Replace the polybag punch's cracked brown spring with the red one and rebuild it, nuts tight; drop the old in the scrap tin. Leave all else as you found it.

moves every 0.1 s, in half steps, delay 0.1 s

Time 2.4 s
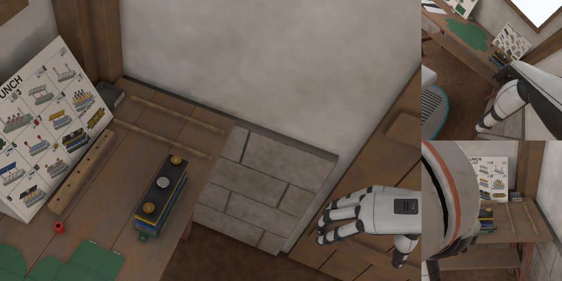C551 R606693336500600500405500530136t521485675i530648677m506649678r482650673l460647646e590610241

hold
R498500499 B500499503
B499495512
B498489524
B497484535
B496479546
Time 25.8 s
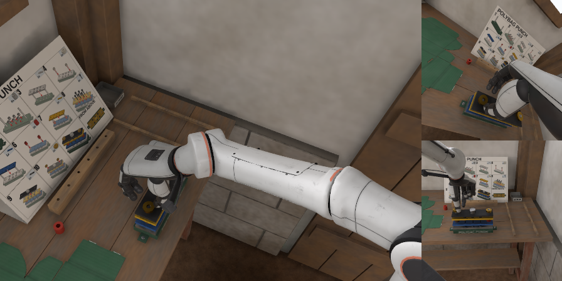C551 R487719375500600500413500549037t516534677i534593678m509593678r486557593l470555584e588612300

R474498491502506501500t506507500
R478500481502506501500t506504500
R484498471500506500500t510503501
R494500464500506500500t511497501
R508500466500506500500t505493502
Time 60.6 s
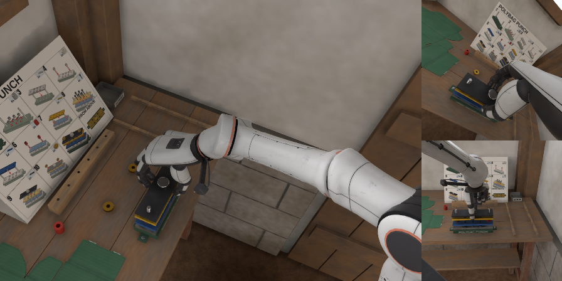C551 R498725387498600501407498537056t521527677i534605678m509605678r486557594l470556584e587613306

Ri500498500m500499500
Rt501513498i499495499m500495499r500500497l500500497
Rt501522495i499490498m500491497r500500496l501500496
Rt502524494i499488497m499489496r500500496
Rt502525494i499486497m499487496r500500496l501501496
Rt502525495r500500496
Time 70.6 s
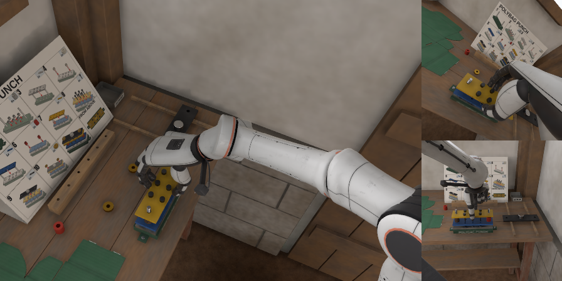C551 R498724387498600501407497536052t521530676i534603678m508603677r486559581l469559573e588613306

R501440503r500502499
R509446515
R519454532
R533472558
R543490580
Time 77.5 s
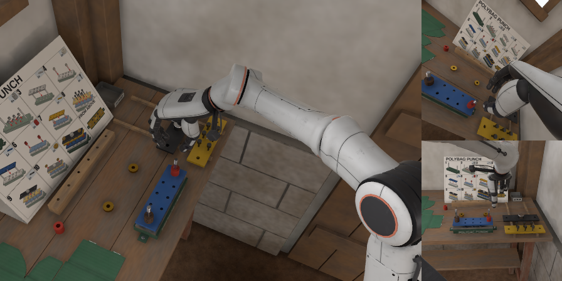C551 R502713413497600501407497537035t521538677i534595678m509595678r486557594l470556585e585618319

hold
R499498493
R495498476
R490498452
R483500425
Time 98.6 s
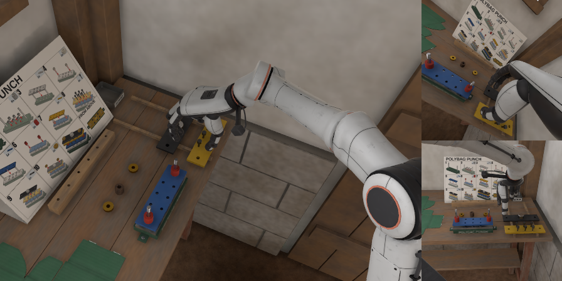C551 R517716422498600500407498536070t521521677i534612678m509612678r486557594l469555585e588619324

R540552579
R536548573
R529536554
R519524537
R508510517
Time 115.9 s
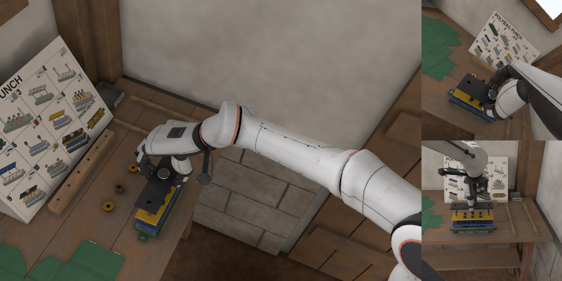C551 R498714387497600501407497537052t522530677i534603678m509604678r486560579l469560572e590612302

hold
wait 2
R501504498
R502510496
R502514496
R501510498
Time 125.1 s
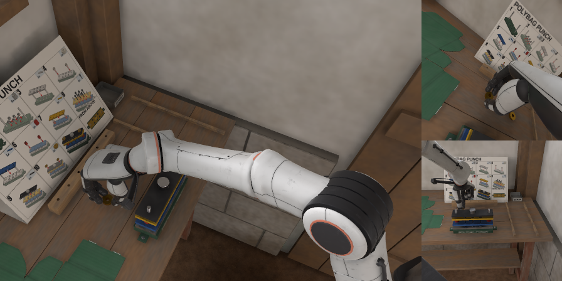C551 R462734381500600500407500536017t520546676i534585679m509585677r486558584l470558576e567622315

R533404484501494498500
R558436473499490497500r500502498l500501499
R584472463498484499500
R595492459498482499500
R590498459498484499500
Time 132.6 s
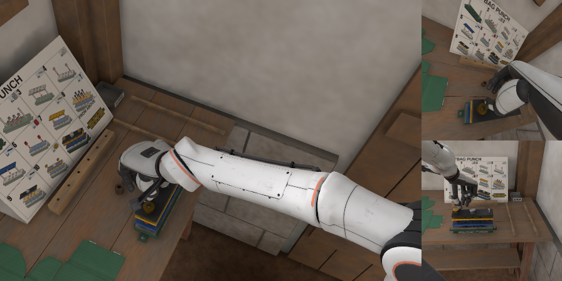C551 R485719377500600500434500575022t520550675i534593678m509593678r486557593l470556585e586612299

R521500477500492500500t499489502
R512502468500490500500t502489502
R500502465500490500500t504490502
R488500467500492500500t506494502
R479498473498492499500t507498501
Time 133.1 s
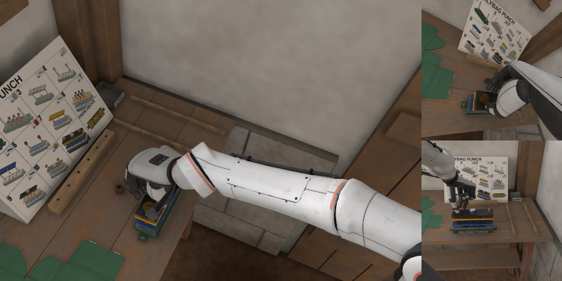C551 R489720372500600501427500569035t515537676i534593678m509593678r486557593l470556585e591611296

R474498484497492501500t507502501
R471498496499492502500t504505500
R472498505500490500500t503507499
R476498516500490500500t500509498
R486498522499492502500t498509498
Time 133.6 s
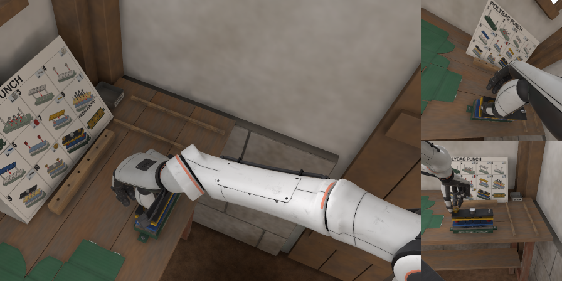C551 R482720369501600500422501563038t525533678i534593678m509593678r486557593l470556585e587611297

R497498527501492503500t495509498
R508498527501490503500t493507499
R519498526500490500500t488504499
R527496518500490500500t488498500
R531498505500490500500t491494501
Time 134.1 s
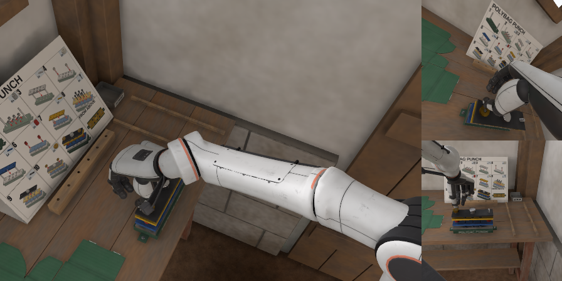C551 R481720375500600500417500556023t525548675i534593678m509593678r486557593l470556585e585612301

R532500492502490501500t495491502
R528500482500490500500t498490502
R518500473500490500500t501492502
R507500468500492500500t504494501
R497500466498492499500t506496501
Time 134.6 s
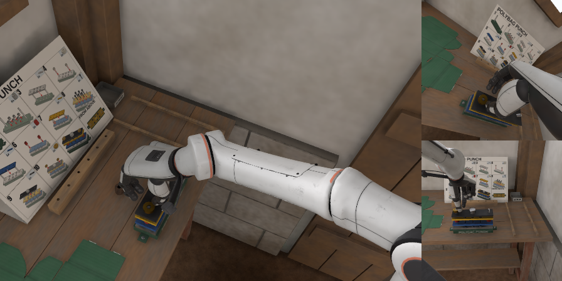C551 R488720373500600501412500548031t514540676i534593678m509593678r486557593l470556585e589611299

R487500470498492499500t508499501
R479498478500492500500t508502500
R473498488499492502500t506505499
R469498497499490502500t504507499
R470498509500490500500t502509499
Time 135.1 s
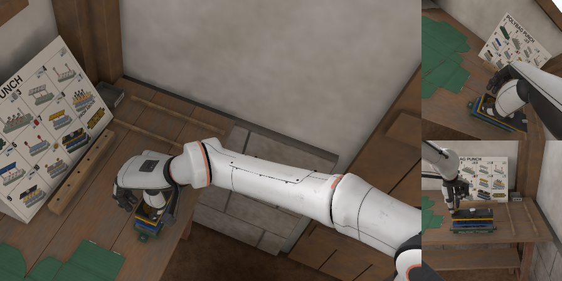C551 R485720367500600500409500541040t522532678i534593678m509593678r486557593l470556585e589611298

R477498518500492500500t499510498
R487496525499492502500t496510498
R498496530499490502500t493507499
R510498531501490503500t491503500
R520498524502492501500t492498500
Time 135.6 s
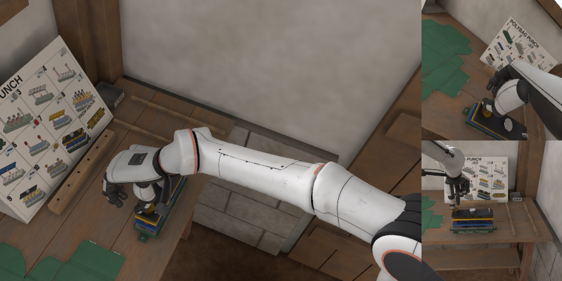C551 R479720371500600500406500533026t527546675i534593678m509593678r486557593l470556585e583613303

R527498512500490500500t493494501
R530500500500490500500t495491501
R531500490500492500500t498489502
R527500479500492500500t501488502
R517500470498492499500t503490502
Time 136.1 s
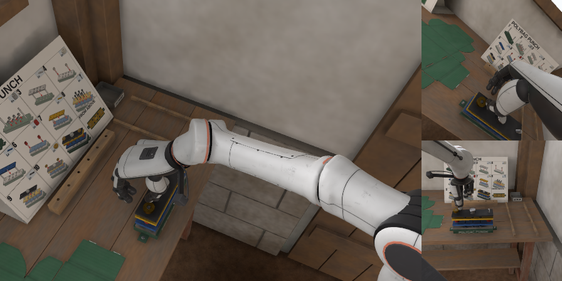C551 R485720374500600501403500525026t516545675i534593678m509593678r486557593l470556585e586613303

R506500466498492499500t506493502
R495502467498490499500t507498501
R486500472500490500500t507502501
R478498481500492500500t505505500
R473498488498492499500t503507499
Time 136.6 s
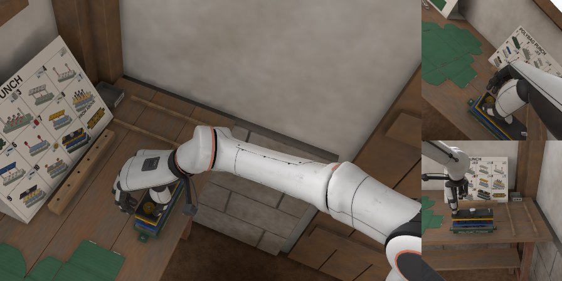C551 R486720366500600500401500516040t521532678i534593678m509593678r486557593l470556585e587612301

R470500500498492499500t502510498
R473498512500492500500t499511498
R481498522502490501500t497510498
R492498527501490503500t493507499
R503498532501490503500t490504499
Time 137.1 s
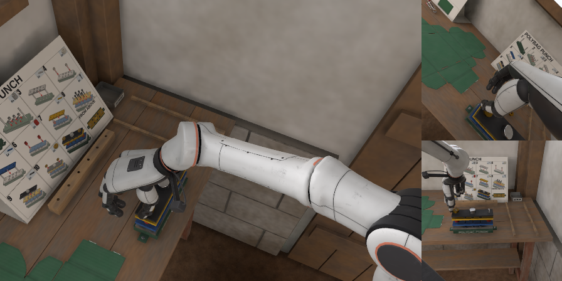C551 R479720366501600500400501508031t530540677i534593678m509593678r486557593l470556585e582614305

R514496528500490500500t490499500
R522498519500492500500t492495501
R530500511500492500500t494491502
R533500499500490500500t497489502
R530500487500490500500t501490502
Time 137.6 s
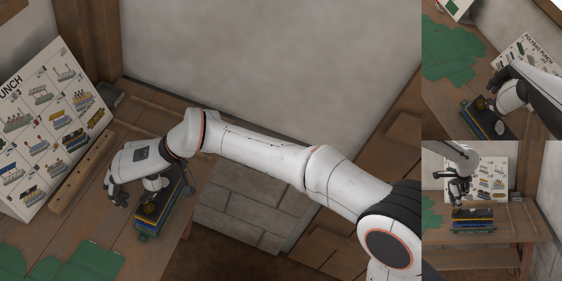C551 R483720372500600500400500500024t517548675i534593678m509593678r486557593l470556585e582615309

R524500476500492500500t503491502
R517500472498494499500t505494501
R508500482499496497500t507497501
Rt507501500
Rt505503500
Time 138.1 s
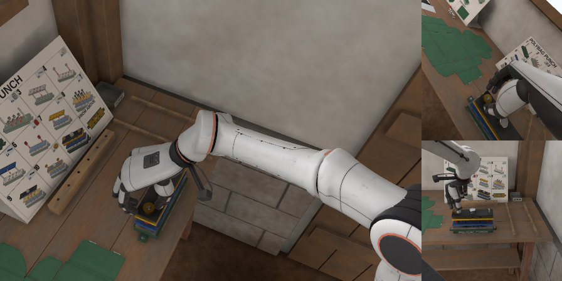C551 R488720368500600500400500493037t518534677i534593678m509593678r486557593l470556585e585613306

Rt503504499
R498500495t502505499
R495500482499496502500t501506499
R490498474499492502500t501507499
R483498475500492500500t501509499
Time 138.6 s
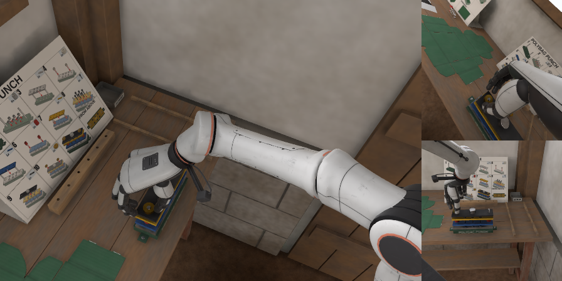C551 R488720367500600500400500492037t522534677i534593678m509593678r486557593l470556585e584613306

R475498482500492500500t501510499
R470498493500492500500t499511498
R470498504500492500500t497510498
R476498516502492501500t495507498
R485498524501492503500t493502499
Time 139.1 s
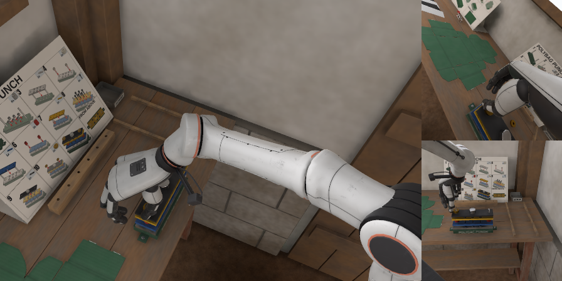C551 R481720363501600499401501484028t527543676i534593678m509593678r486557593l470556585e581615308

R496498529501492503500t493499500
R508500527500492500500t497496501
R516498522500492500500t498493502
R526498516500492500500t498490502
R531498503500492500500t500488502
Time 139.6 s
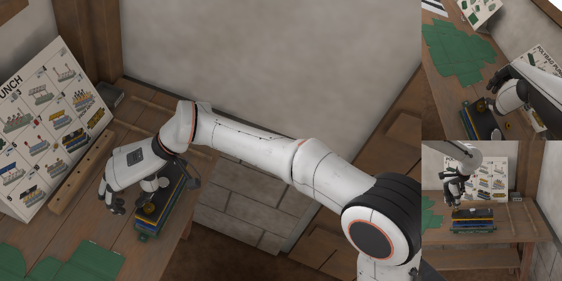C551 R480720370500600500403500477023t520549675i534593678m509593678r486557593l470556585e578617313

R532500492500492500500t502488502
R530502481500494500500t504487503
R525504474498494499500t507490503
R512502468498492499500t507496501
R499498467501492498500t505501500
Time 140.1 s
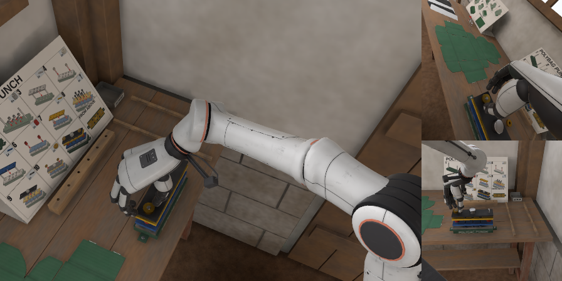C551 R488720368499600500405499470038t519533678i534593678m509593678r486557593l470556585e581616311

R490498469501492498500t503504500
R482498477498494499500t501506499
R475500487498494499500t499508499
R470500498500492500500t497509498
R474498510499492502500t495509498
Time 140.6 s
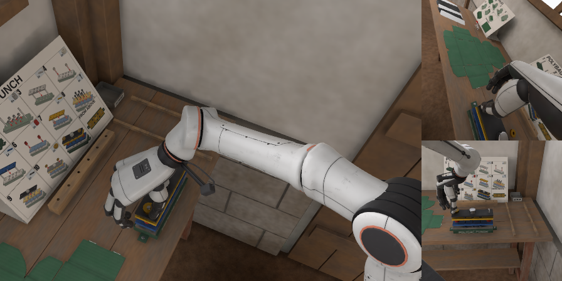C551 R484720361501600500407500464038t527533678i534593678m509593678r486557593l470556585e579616310

R478498521501492503500t492510498
R487498529502490501500t488508498
R494498534502490501500
R503498538503490503500t479508499
R512498538505488504500t475506499
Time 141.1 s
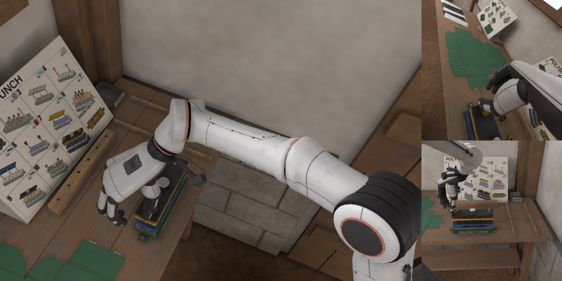C551 R481720364502600498409501458032t540540676i534593678m509593678r486557593l470556585e575619315

R520498533505486502500t471502500
R524496526505486502500t467496500
R525496518505486502500t464490501
R525494513506488501500t465481502i500502500m500502500
R523494521504492500500t463475502
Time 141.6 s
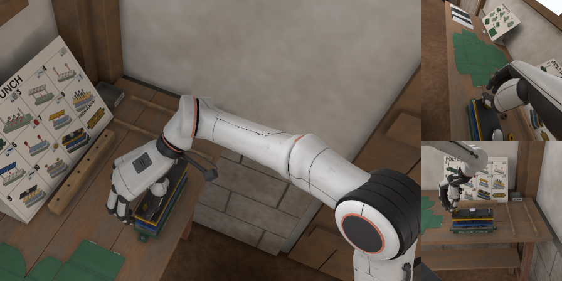C551 R486721364500600498412499452013t537558672i534593678m509593678r486557593l470556585e577619315

R521494531504482500500t463470502
R512496533504444500500t462468501
R500506524502420501500t468476498
R498506504498446499500t512501502
R501498498499482497500t524510504
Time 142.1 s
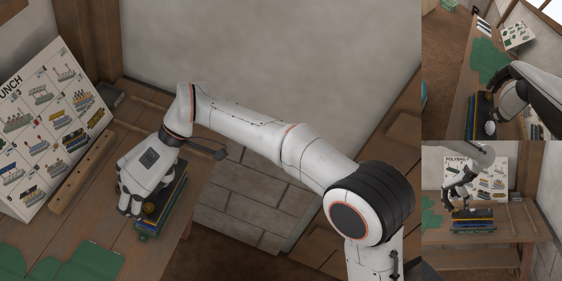C551 R490720369499600501434500424047t495526673i534595678m509595678r486557593l470556585e572623322

Rt522512503
R501500498t510507500
hold
hold
R503500497t501500500
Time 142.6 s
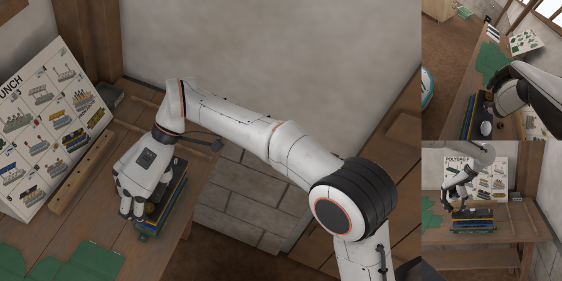C551 R490720368500600500441500419035t520538677i534595678m509595678r486557593l470556585e570625324

R506502496t501502500i500497500m500497500
Rt501504500i500495500m500495500
Rt500504500i500495500m500495500
R501498498t500504500i500495500m500494500
Rt500504500i500495500m500495500
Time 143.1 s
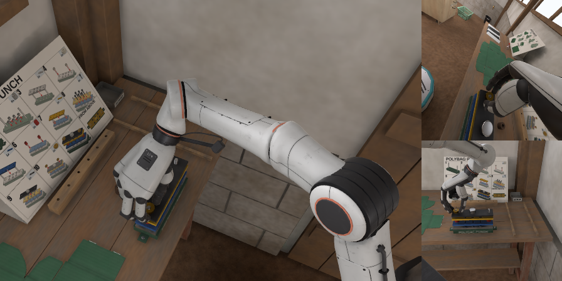C551 R491721368500600500441500419027t522542676i534590678m509590678r486557593l470556585e570624324

Rt500504500i500495500m500494500
Rt500499500i500494500m500500499
Ri500494500m500500499
Rt500502500i500499500m500497499
Rt501511498i499496498m500493498r500500499l501500498
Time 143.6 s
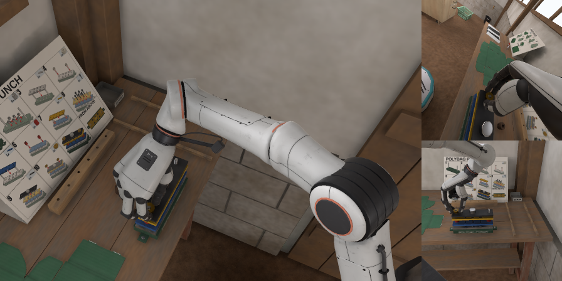C551 R490721368500600500441500419022t521542677i534583679m509587678r486557593l470556585e570624323

Rt501517496i498493497m499491497r500500496l501500496
Rt501518495i498492497m499490496
R501498498500506500500t501518495i498491497m499490496r500500496l501501496
R501498498500542500500m500489496r500500496l501501496
R501498498502580501500t501519495r499500496
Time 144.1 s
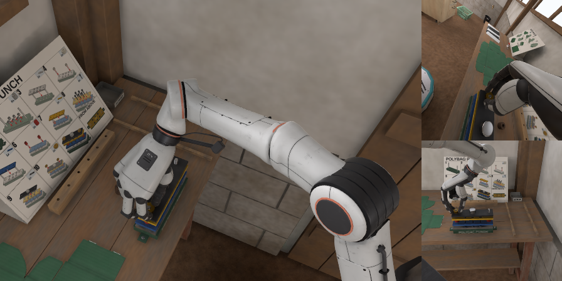C551 R491721368501600500439500420018t521545677i534582678m509586678r486557589l470556580e571624323

R502498496502596501500t502520494i498490497r499501496l500501497
R503498497502594501500t502523493i498490496m499488495r500501496l500501497
R503500499503582503500t503524492i498489496m499487494r500501496l500501497
R503500497503568503500r500501497l500501497
R503498497504558502500r499502498
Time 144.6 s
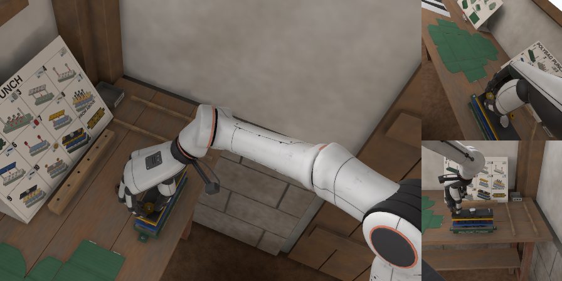C551 R490721368501600499401501488017t520545677i534582678m508585678r486557582l470558575e584614307

R503500497503554499500l500501499
R503500497503548499500t504523493i497489496r499502499l500501499
R503500497503538499500
R503500497503534499500t505522493r500502499
R503500499503532499500
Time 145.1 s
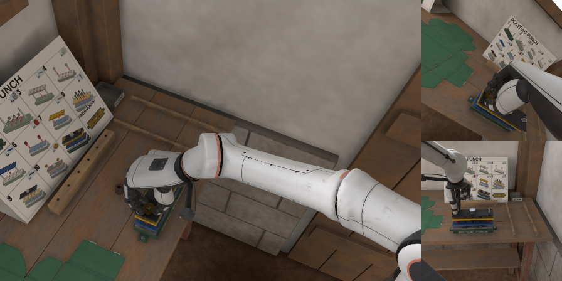C551 R490721368500600499406500535016t520546676i535582678m508586678r485560580l469560572e591611298

R503500499503532499500
R503500497503532499500
R503500497501530498500
R503500499501532498500
R504500500501532498500
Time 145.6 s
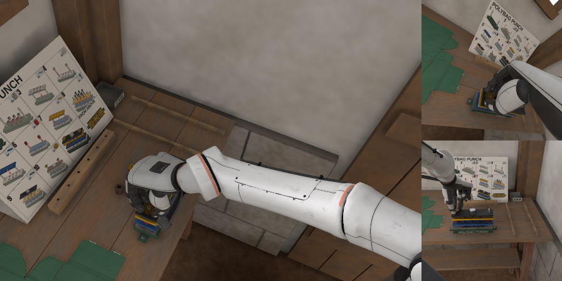C551 R490721368499600499421500562016t520547676i535582678m508586678r486561579l469560572e593610294

R504500500501532498500
R503500499501534498500
R504500500502534496500
R504500500502534496500
R504500500501540498500
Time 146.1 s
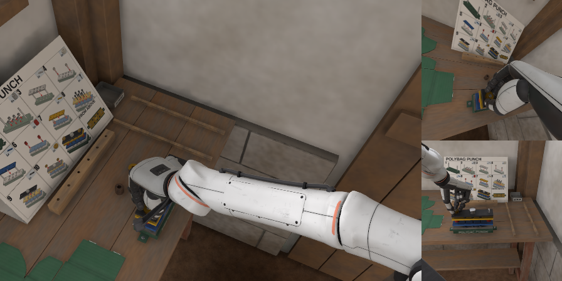C551 R490721368499600500444500583016t520547676i535582678m508585678r486561579l469560572e591610293

R504500500501560498500
R504498500501574498500
R504498500502558496500
R504498500502528496500
Rt507522493i496488496
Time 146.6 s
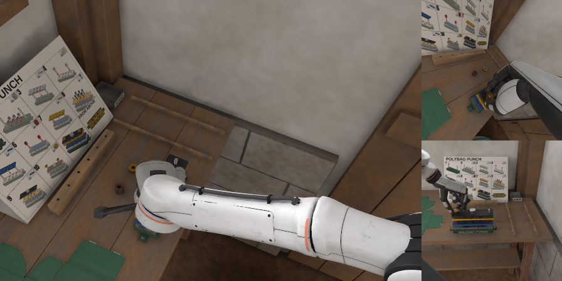C551 R490721368499600500492500600016t519546676i535582678m509585678r486561579l469560572e583612295

hold
hold
Rt503510497i499494498m500494497
Rt499500500i500499500m500501500
Rt499499500i500501500
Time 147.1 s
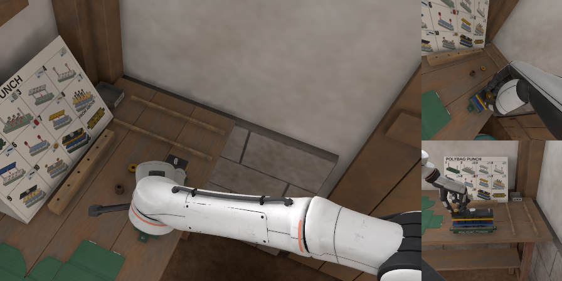C551 R490721368500600501495499600017t520546676i535583678m509585678r486561579l469560572e582612295

Rt499499500i500502500m500502500
Rt499499500m500502500
Rt500497499i500502499m500503500
Rt501491500i500511499m500508500r500499502l500499502
Rt502492500i499512499m500508500r500497509l501497508
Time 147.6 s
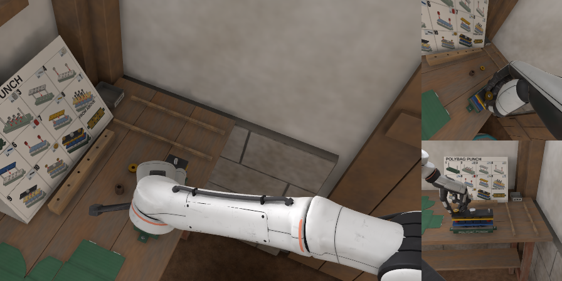C551 R491721368500600501495499600025t519542676i536588678m509589678r486561579l469560572e582612295

Rt502497501i498509500r500498506l501498505
Rt501500500i498501500r500499503l501498507
R501484498r500500503l501499506
R500460500
R497446507500494500500t500498500i500501500m500502500r500500503
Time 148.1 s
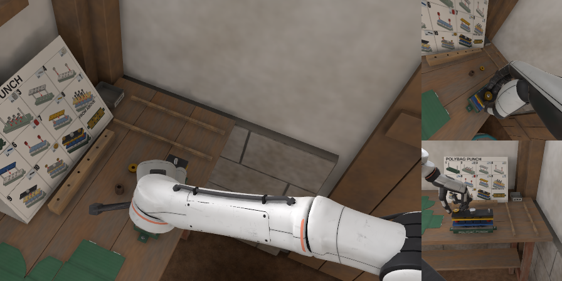C551 R491718368500600501495499600038t521537676i533597678m509596678r486558588l470556583e583612295

R493450521498484499500r500500503
R488468536498474499500r500500503
R485490544500468500500
R483502549499464502500r500499502
R483506549499462502500
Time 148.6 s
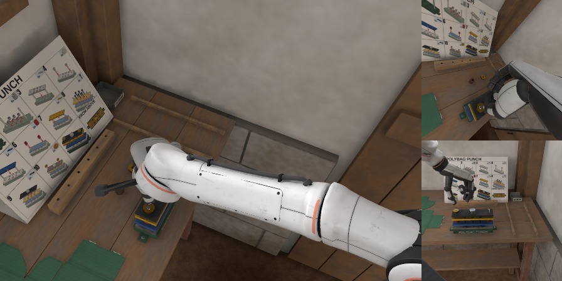C551 R488710376501600500474501596042t521535676i533598678m509598678r486558593l470556584e585612296

R483504549501462503500
R483506549501462503500
R482504551501464503500
R482506551500464504500
R482504551500462504500
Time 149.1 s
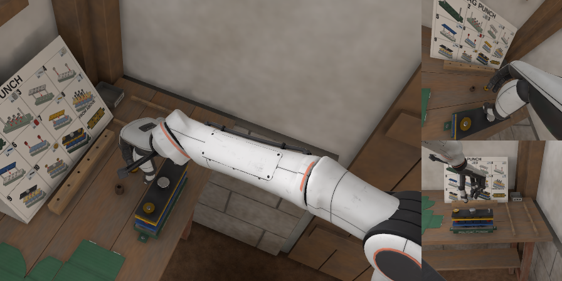C551 R482712390502600499441501581042t521535676i533598678m509598678r486557594l470556584e581614303

R484504552501462503500
R483506549501464503500
R483508549500464504500
R484522547500466504500
R486542542498468504500
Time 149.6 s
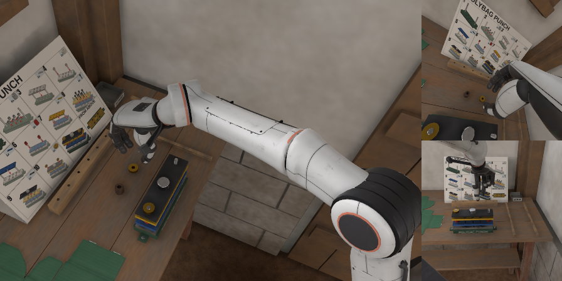C551 R478714405501600500417501555042t521535676i533598678m509598678r486557594l470556584e575619316

R487566534499474502500
R491584526501480503500
R495578517500488504500
R497558512498492504500
R498532504501496503500
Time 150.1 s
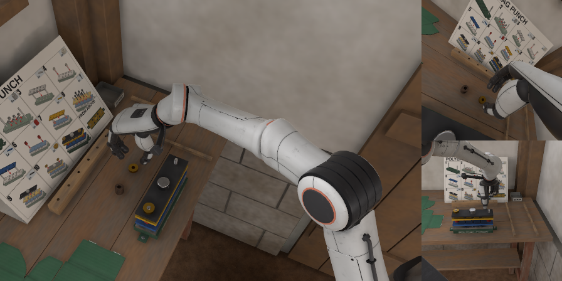C551 R475732413501600500407501537042t521535676i533598678m509598678r486557594l470556584e568629330

hold
hold
R500498500500500500500
hold
hold
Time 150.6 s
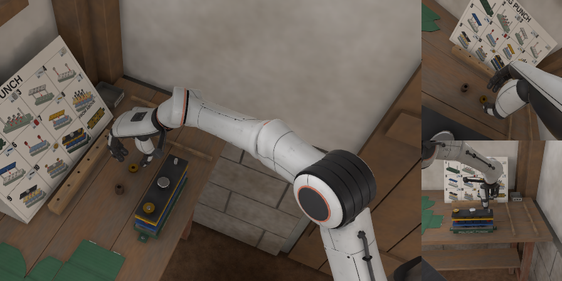C551 R475735413500600500407500536042t521535676i533598678m509598678r486557594l470556584e567631331

R501508498
R500524500
R499538502
R500542500
R500534500
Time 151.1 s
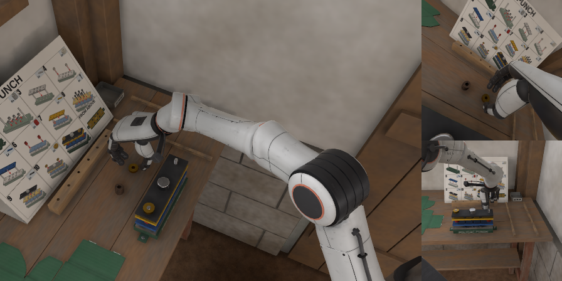C551 R474742414500600500407500536042t521535676i533598678m509598678r486557594l470556584e566633333

R503526499
R503516499
hold
R501500498
hold
Rt501500500i500501500
Rt501504500i500496500m500495500
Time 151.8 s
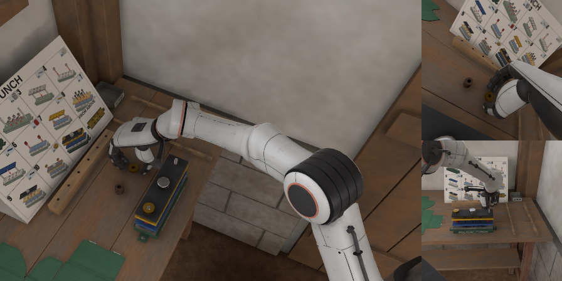C551 R474747414500600500407500536042t521535676i533598678m509598678r486557594l470556584e564635335

hold
Rt500504500m500495500
Rt500504500i500496500m500495500
Rt500504500m500495500
Rt500504500i500496500m500495500
